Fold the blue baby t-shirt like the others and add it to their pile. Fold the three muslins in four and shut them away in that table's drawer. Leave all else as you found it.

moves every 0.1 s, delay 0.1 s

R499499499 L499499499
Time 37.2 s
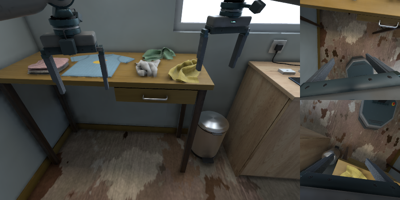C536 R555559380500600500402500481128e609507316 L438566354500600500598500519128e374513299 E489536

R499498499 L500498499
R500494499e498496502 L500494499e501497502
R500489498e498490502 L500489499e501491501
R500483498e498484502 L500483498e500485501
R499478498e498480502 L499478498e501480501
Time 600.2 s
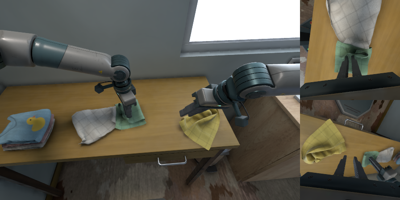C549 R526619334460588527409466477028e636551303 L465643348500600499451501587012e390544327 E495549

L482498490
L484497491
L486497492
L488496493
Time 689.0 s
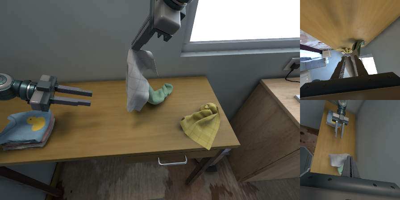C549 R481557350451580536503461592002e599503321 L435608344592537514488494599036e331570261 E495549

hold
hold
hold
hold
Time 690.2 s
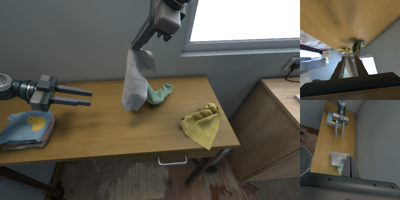C549 R481557350451580536503461592002e598503321 L435608344592537514488494599036e331570261 E495549

hold
hold
hold
hold
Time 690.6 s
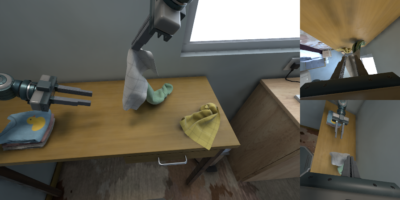C549 R481557350451580536503461592002e598503321 L435608344592537514488494599036e331570261 E495549

hold
hold
hold
hold
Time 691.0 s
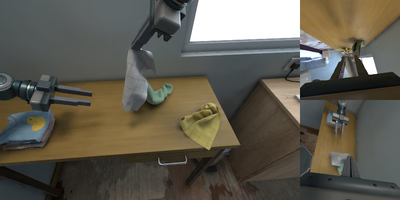C549 R481557350451580536503461592002e598503321 L435608344592537514488494599036e331570261 E495549

hold
hold
hold
hold
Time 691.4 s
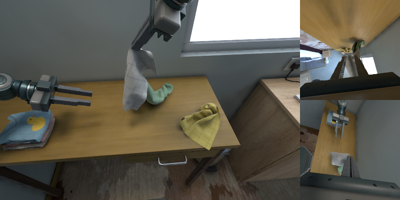C549 R481557350451580536503461592002e598503321 L435608344592537514488494599036e331570261 E495549

hold
hold
hold
hold
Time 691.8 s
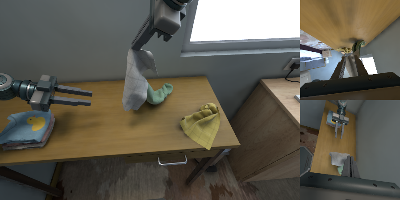C549 R481557350451580536503461592002e598503321 L435608344592537514488494599036e331570261 E495549

hold
hold
hold
hold
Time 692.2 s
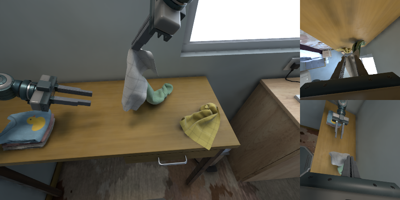C549 R481557350451580536503461592002e598503321 L435608344592537514488494599036e331570261 E495549

hold
hold
hold
hold
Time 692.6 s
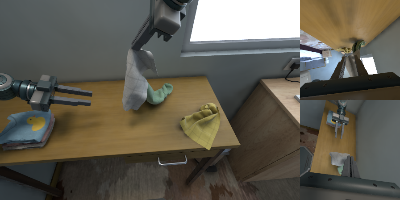C549 R481557350451580536503461592002e598503321 L435608344592537514488494599036e331570261 E495549

hold
hold
hold
hold
hold
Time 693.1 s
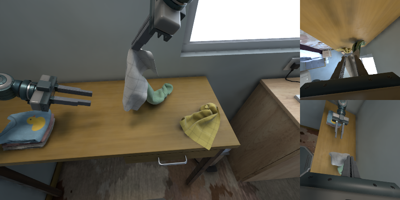C549 R481557350451580536503461592002e598503321 L435608344592537514488494599036e331570261 E495549

hold
hold
hold
hold
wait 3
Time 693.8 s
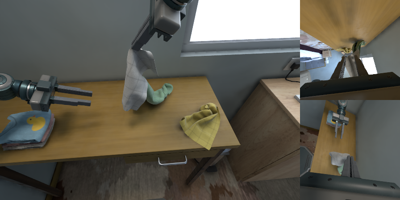C549 R481557350451580536503461592002e598503321 L435608344592537514488494599036e331570261 E495549

hold
hold
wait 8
R501499499501497499500
R501499499503494497500 L502499499
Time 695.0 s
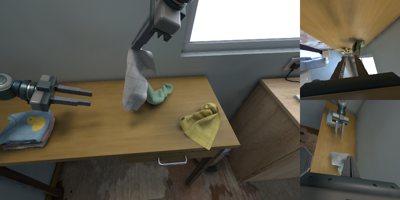C549 R481557350451580536503461592002e598503321 L435608344592537514488494599036e331570261 E495549

R501499499506491496500 L502500500500501499500
R501499499508488495500 L503500500499501499500
R501499499509485493500e500499500 L503501500
R502498499510483492500 L503500501499500499500
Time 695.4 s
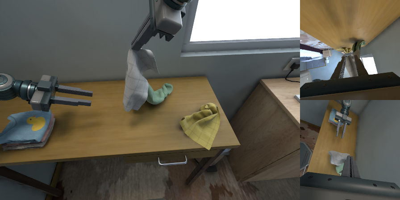C549 R480557351451580536493456589002e598503321 L435608344592536513488495599036e332571262 E495549

R502498499511482492500 L503500501499501499500
R501498498512482492500 L503500501499501499500
R501499499512482492500 L504501501499501499500
R501499499511481492500 L504501501499501499500
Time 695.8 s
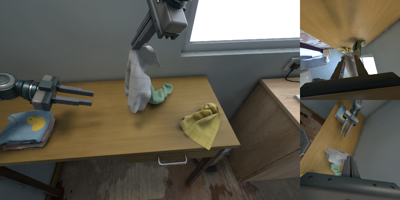C549 R481556351451580535471447580002e598503321 L436609345593535512489496599036e332572263 E495549

R501498499511481492500 L503500501499501498500
R501498499511481492500 L503500501499501498497
R501498499512482492500 L503500500
R501498498512482492500e500500500 L503500500
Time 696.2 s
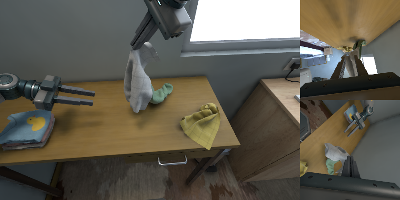C549 R480556351451580535449441563002e598504321 L436609345594534510490498600035e333573265 E495549

R502498498511482492500 L503500500499501499500
R502498498511481492500 L504501501
R501498499511481492500 L504501501499501499500
R501499499511482492500 L504501501499501499500
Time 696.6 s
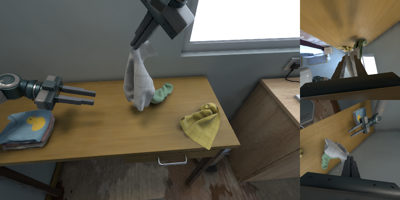C549 R481556350451580535432440542002e598504321 L437610346594533509491499600033e334574266 E495549

R501499499511483492500 L503500501
R501499499510485493500 L502500500499500499500
R501499499508487494500 L502500500499500499500
R502499499506490496500e500500500
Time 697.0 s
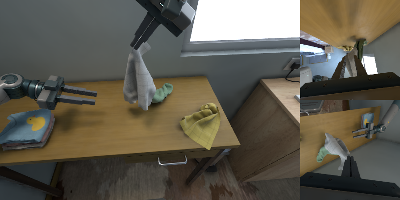C549 R480556350451580536420443519002e598504322 L438610346595532508492500600033e334575267 E495549

R502499499504494498500
R502499499502497499500
L502499499
hold
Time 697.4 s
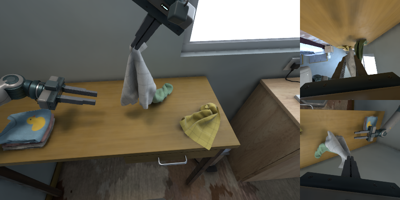C549 R481556351451580535417445508002e598504321 L438611347595531507492501600033e335575267 E495549

hold
hold
hold
hold
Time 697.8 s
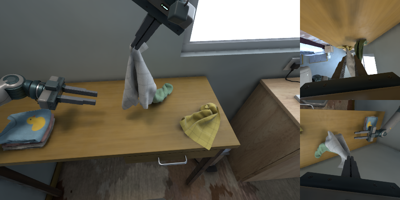C549 R481556351451580535417446508002e598504321 L438611347595531507492501600033e335575268 E495549

hold
R502499498
hold
hold
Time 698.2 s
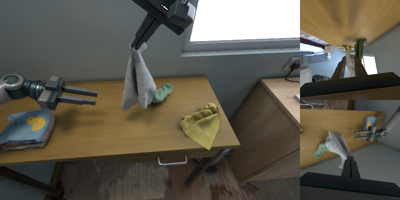C549 R481556350451580535417446508002e598504321 L438611347595531507492501600033e335575268 E495549

hold
hold
hold
hold
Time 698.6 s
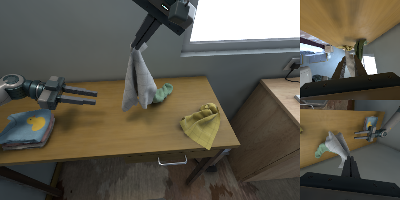C549 R481556350451580535417446508002e598504321 L438611347595531507492501600033e335575268 E495549

hold
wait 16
R503497500 L505500499500500498500
R506495500 L509500498500500497500
R509492500 L515502497501500495500
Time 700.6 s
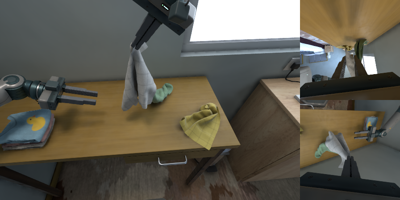C549 R481556351451580535417446508002e599504321 L439611347595530507492501600033e335576268 E495549

R512491500 L519502497501500494503
R513490501 L522503496501500493500
R513490501 L523502496501500492500
R513489501 L523503496501500492500
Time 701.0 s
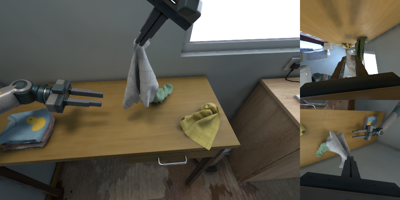C549 R485553351451580535417445508002e601504320 L445612346597523507492501600036e336580269 E495549

R513489501 L523503496501500492500e509517507
R513489501 L523503496500500492500
R513490501 L523503495500500492503
R513490501 L522503496501500493500
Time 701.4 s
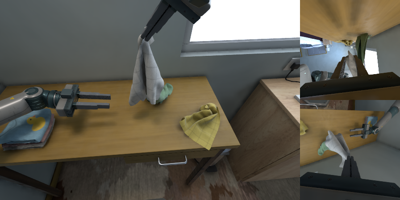C549 R489550352451580535417445508002e605505317 L453613345599514507493501600036e339586270 E495549

R513490501 L522503496501500493500
R511491501 L519502497501500494500
R509493500 L515502497500500495500
L509501498
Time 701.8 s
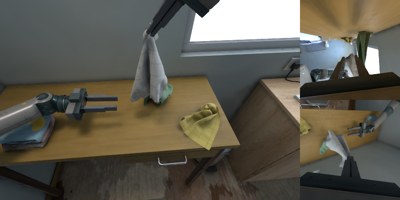C549 R492547353451580535417445508002e608505315 L459614344600506507493501600039e342593272 E495549

hold
L502499499
hold
hold
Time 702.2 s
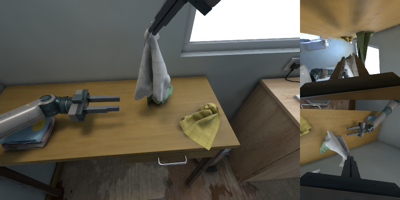C549 R493546353451580535417446508002e609505315 L461615344600504507493501600039e343595272 E495549

hold
hold
hold
hold
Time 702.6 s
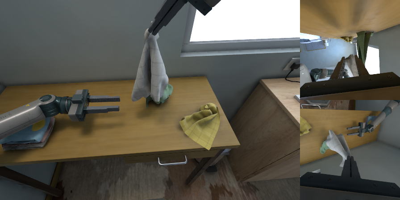C549 R493546353451580535417445508002e609505315 L461615344600504507493501600039e343595272 E495549

hold
hold
hold
hold
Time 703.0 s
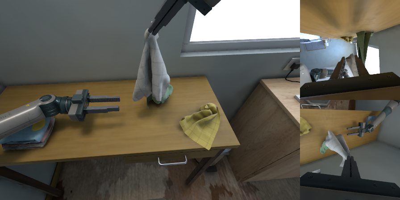C549 R493546353451580535417445508002e609505315 L461615344600504507493501600039e343595272 E495549

hold
hold
hold
hold
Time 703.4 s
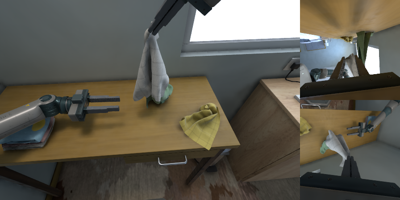C549 R493546353451580535417445508002e609505315 L461615344600504507493501600039e343595272 E495549

hold
hold
hold
hold
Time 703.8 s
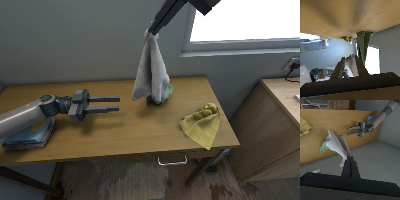C549 R493546353451580535417445508002e609505315 L461615344600504507493501600039e343595272 E495549

hold
hold
hold
hold
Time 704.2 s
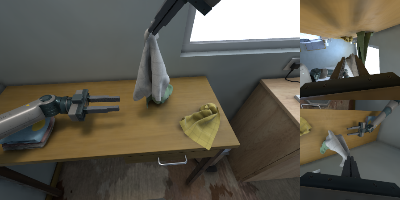C549 R493546353451580535417445508002e609505315 L461615344600504507493501600039e343595272 E495549

hold
L504499502
L508498504500500499503
L513498508
L516497510
L518497510
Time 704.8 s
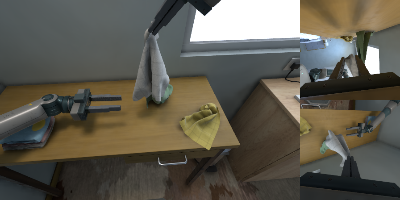C549 R493546353451580535417446508002e609505315 L463615345600503507493501600042e345596274 E495549

L520498509
L521499506
L522499504
L522499502
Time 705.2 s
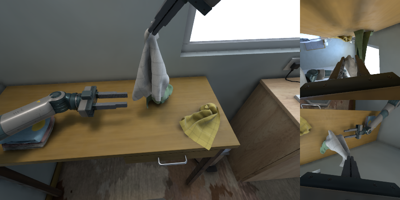C549 R493546353451580535417446508002e609505315 L469614349600503507493501600042e349598279 E495549

L522499501e510501514
L522499501e509500514
L521498501e510502513
L519499500
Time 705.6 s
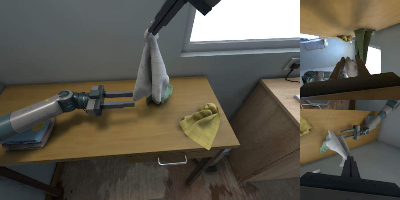C549 R493546353451580535417445508002e609505315 L477614349600503507493501600042e352599283 E495549

L515499500
L510499499
hold
hold
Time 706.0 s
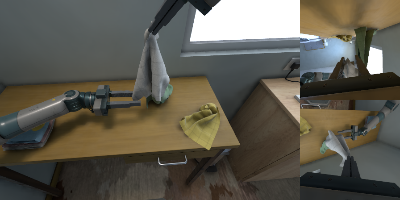C549 R493546353451580535417445508002e609505315 L482614350600503507493501600042e355600286 E495549

hold
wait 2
L500499500
L499499500
hold
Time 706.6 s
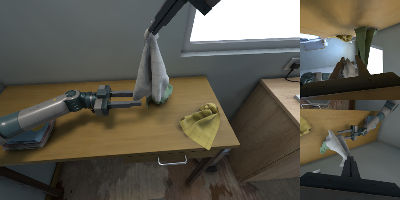C549 R493546353451580535417445508002e609505315 L483614350600503507493501600042e355600286 E495549

hold
hold
L500499499500500500493
L500498498500500500483
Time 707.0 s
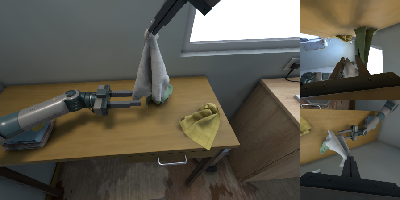C549 R493546353451580535417445508002e609505315 L482614350600503507493501600040e355600286 E495549

L499498498
L499497498501500500487
L499497497
L500497497500500500494
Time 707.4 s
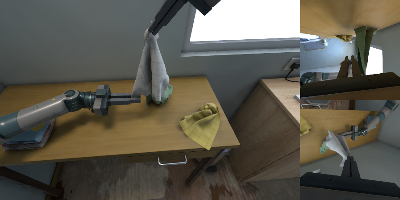C549 R493546353451580535417445508002e609505315 L482614350600503507493501600012e354600286 E495549

L500498497500500500494
L501498497500500500495
hold
hold
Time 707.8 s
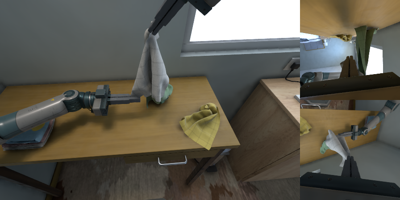C549 R493546353451580535417445508002e609505315 L482613349600503507493501600002e354599286 E495549

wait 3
R501501499499502501500 L496497499500499503500
R501504499497503503500 L491495498500499505500
R502507500494506505500 L484492497501499507500
R502510500492507506500 L480491496501499509500
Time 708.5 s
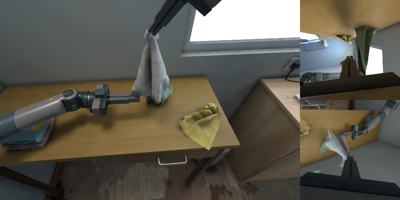C549 R493546353451580535417445510002e609505315 L481612349600505508492501600002e352597285 E495549

R502513500491509508500e507510500 L477487496501499511500
R502515500490511509500 L474484496501499514500
R503516500488512510500 L472482496501498515500
R502517500487513511500 L473480496501498516500
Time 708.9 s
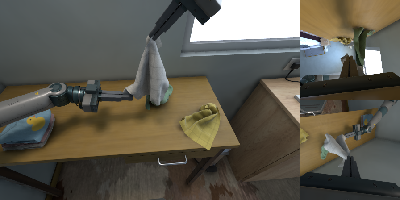C549 R494551353448579532424440525002e612509315 L473609348598517510491498600002e346585284 E495549

R502519500487513511500 L475479496501498516500
R501519501487514511500 L478478496501498517500e488444497
R501520500486513511500 L480478497502498517500e491446497
R501519500485512511500 L483476497502497516500e494447498
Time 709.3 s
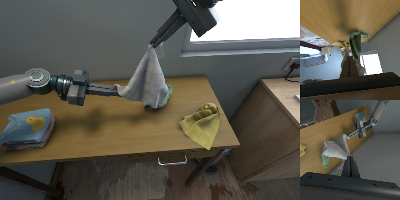C549 R494557354443577529438436545002e615515315 L464602347593535513488495599002e340566282 E495549

R501519500484510511500 L485475497503497516500
R500519501484510511500 L486474497503497516500
R499518501484509511500 L486472497503497516500
R499519500484509511500 L487472497503497516500
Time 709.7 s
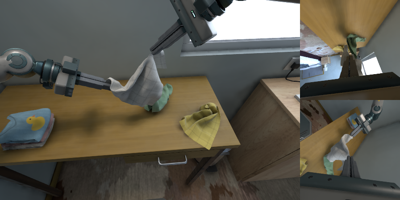C549 R494564354436574523453439564002e619521315 L459593346584551517486490599002e338548280 E495549

R499519500483508511500e508522501 L488471498504496516500
R498520500483508511500 L491470498504496516500
R498521500483508511500 L492469498504496516500
R498522500483509511500 L494468498503496516500
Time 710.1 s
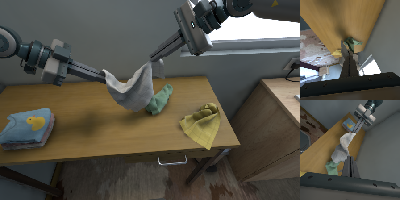C549 R494571355429569515467449579002e621529316 L454584346573565523485483597002e338534278 E495549

R498524500483508512500 L496467499504496516500
R497525499483508512500 L499466499504496516500
R495529499484507512500 L500464499505496515500e520456505
R493531498484506512500 L501463499505496515500
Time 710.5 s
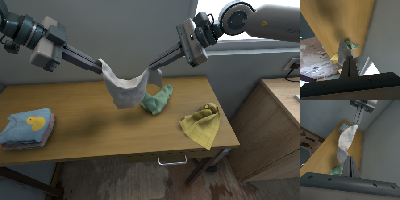C549 R493579355421561509482463591002e624539315 L453573346558576529484476596002e342521279 E495549

R490534498484505513500 L502462499505496514500
R489535498484504513500 L503463499505496514500
R488534498486503512500 L503466499505497513500
R489531498488503510500 L503470499505497511500
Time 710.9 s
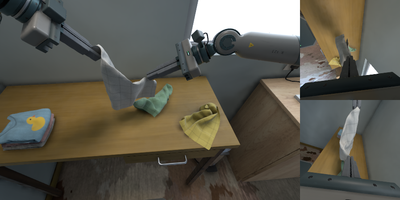C549 R489591355414550503492479598002e624552316 L453561346543583536484468593002e350506280 E495549

R490525498490503508500 L503475499504498509500e519472501
R492519498492502506520 L503479499503498507500
R497511498 L502487498
R503505499498501502526
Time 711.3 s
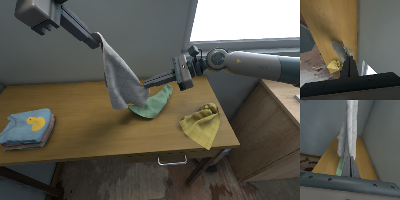C549 R486600355409541500496492600004e623565316 L454552346532585541486461591002e356496280 E495549

R508499500500501502500 L500497499
R510497500500500502506
R510497499500500502500
R509498499500500503500
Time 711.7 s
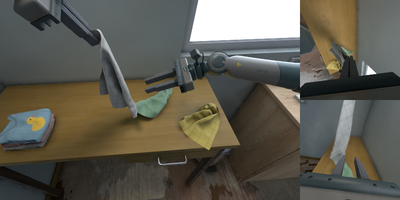C549 R488602355408539500497493600036e625568314 L454551346530586542486461591002e357494280 E495549

R509507497499499504500
R508517495498499505500
R508525493498498505500
R507526493498498505500e502528489
